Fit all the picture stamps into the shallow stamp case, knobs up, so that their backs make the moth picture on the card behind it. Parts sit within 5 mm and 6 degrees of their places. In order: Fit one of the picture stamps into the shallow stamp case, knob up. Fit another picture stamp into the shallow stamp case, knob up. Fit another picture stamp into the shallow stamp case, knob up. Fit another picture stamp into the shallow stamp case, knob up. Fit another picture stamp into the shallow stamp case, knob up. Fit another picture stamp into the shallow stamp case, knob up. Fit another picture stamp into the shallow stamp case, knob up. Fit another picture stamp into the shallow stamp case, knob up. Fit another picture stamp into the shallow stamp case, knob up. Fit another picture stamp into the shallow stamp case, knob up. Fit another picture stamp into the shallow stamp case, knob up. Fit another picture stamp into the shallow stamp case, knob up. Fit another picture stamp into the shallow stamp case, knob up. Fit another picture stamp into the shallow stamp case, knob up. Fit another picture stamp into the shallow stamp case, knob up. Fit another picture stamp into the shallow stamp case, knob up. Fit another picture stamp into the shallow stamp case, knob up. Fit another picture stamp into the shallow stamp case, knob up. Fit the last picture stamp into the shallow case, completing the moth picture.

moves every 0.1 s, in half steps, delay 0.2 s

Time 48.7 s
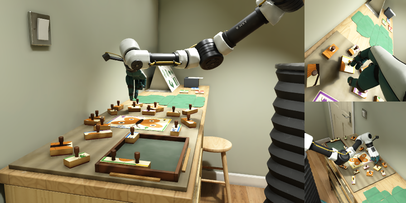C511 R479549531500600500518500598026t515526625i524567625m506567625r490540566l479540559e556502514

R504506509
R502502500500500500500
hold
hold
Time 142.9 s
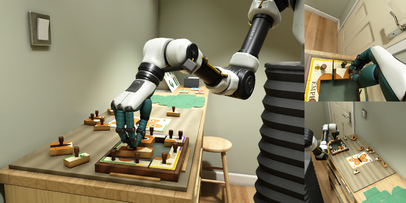C511 R491550393499600498435498424003t515536624i524555625m506554626r490543556l478541551e567524457

R504506499
R502506500
R502506500
R504508497
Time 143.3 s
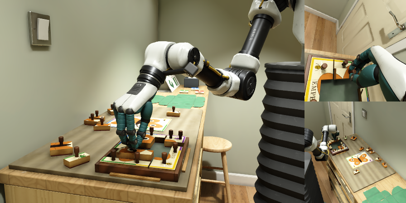C511 R491552393498600498434497425003t514536624i524555625m506554626r490543556l478541551e569525458

R508508497
R507506495
R505506495
R504506497
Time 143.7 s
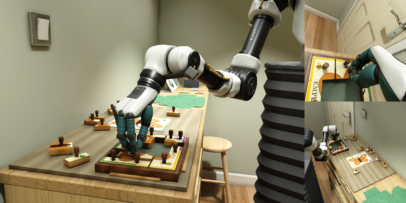C511 R491554392498600498434497425003t514536624i524555625m506554626r490543556l478541551e569525458

hold
hold
Rt501509497i499496499
Rt500504499i500498500m500498499
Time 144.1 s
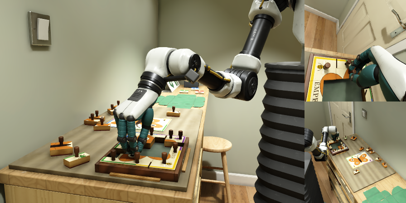C511 R491555392498600498434497425003t514536624i524554625m506553626r490543556l478541551e570525458

Rt500499500i500501500m500501500
Rt500497500i500503500m500503500
Rt500495500i500505500m500505500
Ri500504500
Rt500499500
Rt500501500i500502500m500504500r500499502l500499501
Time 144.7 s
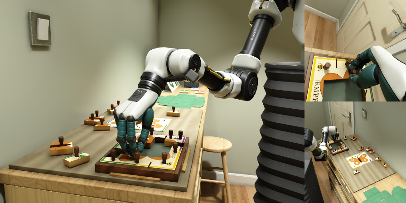C511 R491556392498600498434497425009t514533624i524557626m506556626r490543556l478541551e570525458

hold
R502490500l500500501
R502480500
R502468502
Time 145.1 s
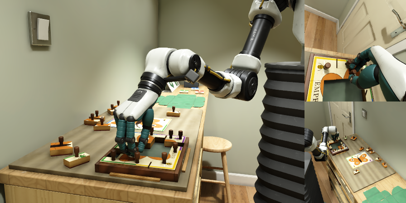C511 R491556392498600498434497425014t514532624i524560626m506561626r490542558l478541552e570525458

R501462504500502500500r500500502l500500501
R495466515500508500500r500498503l500500503
R489474530500516500500r500498504l501498505
R479486555500530498500r500498504l501499503
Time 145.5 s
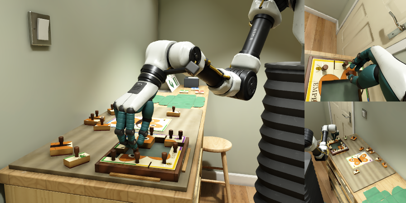C511 R491550392498600498434497425014t514532624i524561626m506562626r490542559l478541552e569525458

R471492574500542498500t501500500m501499499
R464498592500550498500r500500502l500500502
R460496601500556500500r500500502
R458498603502558500500r500500502
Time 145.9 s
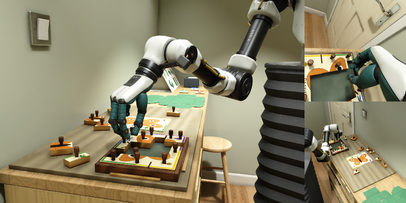C511 R486548404499600498419497442014t515532624i524561626m506561625r490540563l478540556e567526463

R456496604502558498500r500500502l501500502
R456496604500558498500
R456496606500558498500
R458498605502560500500
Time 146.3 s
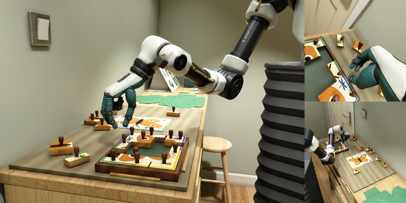C511 R478549421499600498404498472013t515532624i524561626m507561625r490540565l478540558e563526475

R458496605502560500500
R458498603502558500500
R456496606502558498500
R456496606502560498500
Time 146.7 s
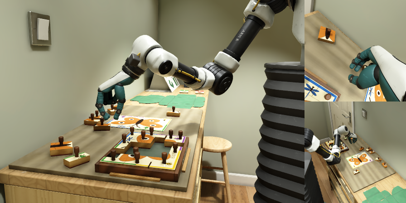C511 R468548445499600499401500517013t515532624i524561626m507561625r490540566l479540559e557524485

R458496603500560500500
R458496603502560500500
R458496601502558500500
R459498599502556500500
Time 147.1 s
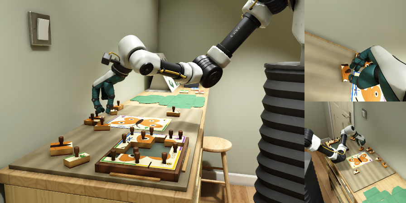C511 R460549463500600499414501550013t515532624i524561626m507561625r490540566l479540559e550518492

R462502594502552500500
R470506579502542500500
R478510559500534500500
R488512535500520502500
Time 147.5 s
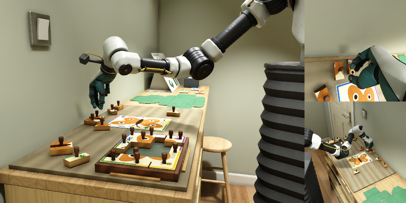C511 R451549485501600500442501581013t515532624i524561626m507561625r490540566l479540559e542511493

R495510517500510502500
hold
hold
hold
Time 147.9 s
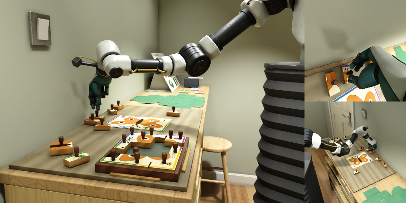C511 R448552492500600499453501588013t515532624i524561626m507561625r490540566l479540559e539507491

hold
R504508501t500498500i500503500m500503500
R504518501
R504522501
R504516501
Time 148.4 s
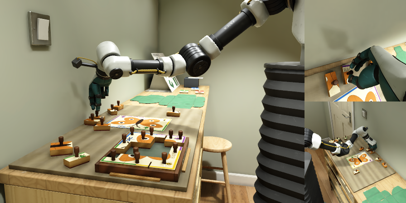C511 R448554492500600500452501588016t515531624i524562626m507562625r490540566l479540559e539507491

R502508502
hold
hold
R504494499
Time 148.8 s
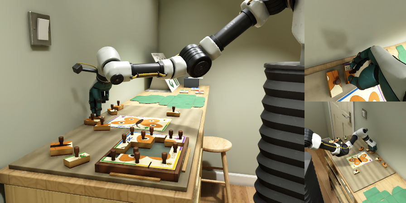C511 R448557492500600500452500588018t515530624i524563626m507564625r490540566l479540559e539508490

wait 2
Rt500506500i500494500m500496500
hold
Ri500493499m500495500
Rt500505500i500493499m500495500
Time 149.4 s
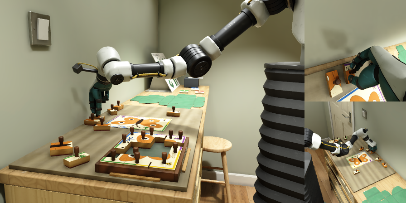C511 R448557492500600500452500588014t515533625i524561626m507562625r490540566l479540559e539508490

Rt500505500m500495500
Rt500500499i499500500m500495500
Rt500504498i499499499m500499499
Rt501509497i498497499m499498498r500501498l500500498
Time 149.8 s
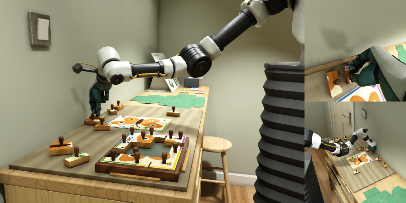C511 R448557492500600500452500588005t515536625i525555626m507557626r490540566l479540559e539508490

Rt501510497i499496499r500500497
Rl501500497
R504490499m500497499r500500497
R504478499i499495498r500500497l501500498
